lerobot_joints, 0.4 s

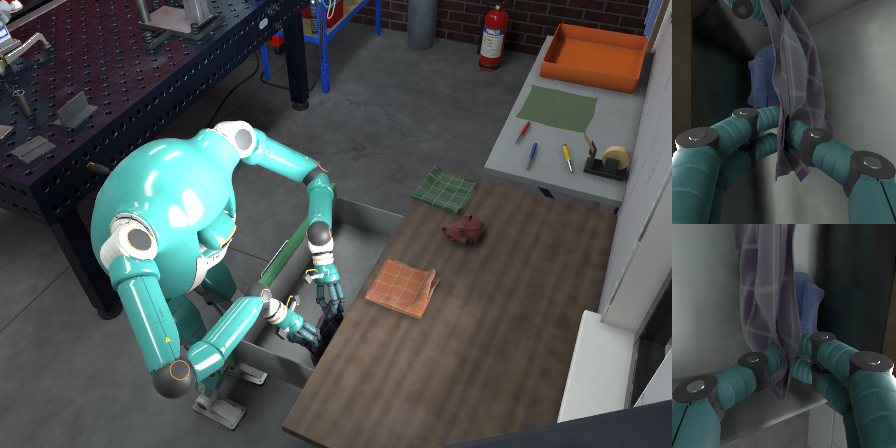R joints 73 55 -74 126 27 -75 89, 465 -94 720, 52 16 -84, 85 5 53, 0, tips 0 -7 143, 12 8 145, -12 9 145. L joints 50 44 -45 118 40 -57 47, 471 21 721, 39 -56 -73, -81 17 -56, 0, tips 0 9 144, 12 -7 145, -12 -9 146. Torso joints 396. Base. Camera 958 -872 2078, -32 64 -70, 91 42 -4
{"right_j1.pos": 73.3, "right_j2.pos": 54.9, "right_j3.pos": -73.7, "right_j4.pos": 126.4, "right_j5.pos": 26.8, "right_j6.pos": -74.7, "right_j7.pos": 88.9, "right_grip.pos": 0, "right_thumb_x.pos": 0.0, "right_thumb_y.pos": -7.2, "right_thumb_z.pos": 142.9, "right_index_x.pos": 11.5, "right_index_y.pos": 7.6, "right_index_z.pos": 144.7, "right_middle_x.pos": -11.5, "right_middle_y.pos": 8.8, "right_middle_z.pos": 145.5, "left_j1.pos": 50.3, "left_j2.pos": 44.1, "left_j3.pos": -44.7, "left_j4.pos": 117.5, "left_j5.pos": 39.5, "left_j6.pos": -56.7, "left_j7.pos": 46.6, "left_grip.pos": 0, "left_thumb_x.pos": 0.0, "left_thumb_y.pos": 8.9, "left_thumb_z.pos": 144.2, "left_index_x.pos": 11.5, "left_index_y.pos": -7.3, "left_index_z.pos": 144.9, "left_middle_x.pos": -11.5, "left_middle_y.pos": -9.0, "left_middle_z.pos": 145.6, "t1.pos": 396.0, "forward.pos": 0.0, "left.pos": 0.0, "turn_left.pos": 0.0}

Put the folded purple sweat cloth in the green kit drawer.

{"right_j1.pos": 71.5, "right_j2.pos": 54.5, "right_j3.pos": -74.3, "right_j4.pos": 127.6, "right_j5.pos": 25.7, "right_j6.pos": -75.5, "right_j7.pos": 89.7, "right_grip.pos": 0, "right_thumb_x.pos": 0.0, "right_thumb_y.pos": 10.0, "right_thumb_z.pos": 133.7, "right_index_x.pos": 11.5, "right_index_y.pos": -6.3, "right_index_z.pos": 137.8, "right_middle_x.pos": -11.5, "right_middle_y.pos": -6.9, "right_middle_z.pos": 138.2, "left_j1.pos": 48.2, "left_j2.pos": 43.9, "left_j3.pos": -45.3, "left_j4.pos": 118.8, "left_j5.pos": 38.5, "left_j6.pos": -57.1, "left_j7.pos": 47.5, "left_grip.pos": 0, "left_thumb_x.pos": 0.0, "left_thumb_y.pos": -10.7, "left_thumb_z.pos": 133.6, "left_index_x.pos": 11.5, "left_index_y.pos": 6.5, "left_index_z.pos": 138.6, "left_middle_x.pos": -11.5, "left_middle_y.pos": 7.3, "left_middle_z.pos": 138.1, "t1.pos": 396.0, "forward.pos": -0.1, "left.pos": 0.0, "turn_left.pos": 0.0}
